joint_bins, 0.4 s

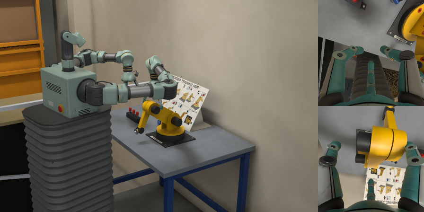R joints 88 30 -75 100 -143 129 141, 525 -139 259, 12 -2 -99, 49 87 4, 142, tips 0 -82 147, 73 45 145, -71 41 147. L joints 94 31 -88 94 -117 107 -17, 523 121 241, -1 -12 -99, 70 -71 8, 44, tips 0 33 147, 25 -14 147, -25 -14 147. Torso joints 346. Base. Camera -1035 -1835 1059, 64 69 -34, 74 -68 1

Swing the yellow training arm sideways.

133 146 122 138 133 114 88 255 128 128 128 127 126 129 128 128 128 118 131 133 115 124 121 154 69 128 127 130 135 124 131 121 124 131 128 128 128 128
